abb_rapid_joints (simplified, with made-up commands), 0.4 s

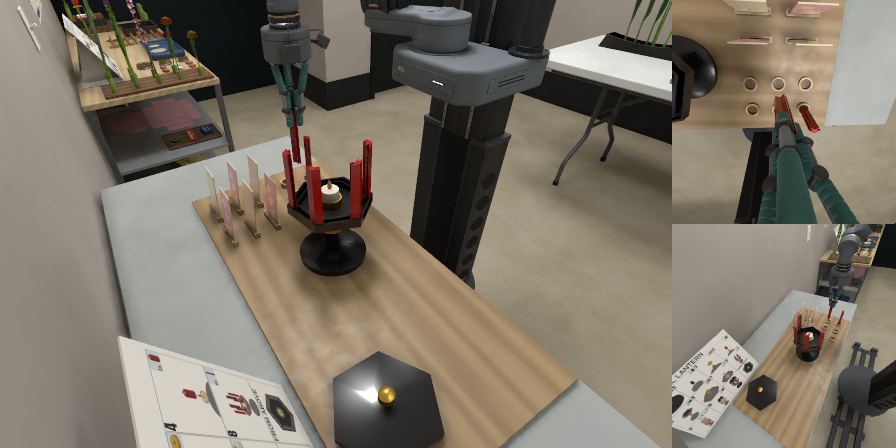R joints 65 -81 28 111 -12 47 -39, 459 -45 233, 1 0 -100, 69 -73 0, 11. Torso joints 845. Base. Camera 809 722 594, -39 -67 -63, -85 53 -3
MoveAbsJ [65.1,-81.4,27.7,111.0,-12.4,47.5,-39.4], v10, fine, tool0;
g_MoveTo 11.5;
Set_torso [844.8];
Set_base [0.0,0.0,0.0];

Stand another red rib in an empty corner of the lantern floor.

MoveAbsJ [53.4,-83.2,21.2,106.7,-16.3,60.7,-44.0], v300, fine, tool0;
g_MoveTo 0.0;
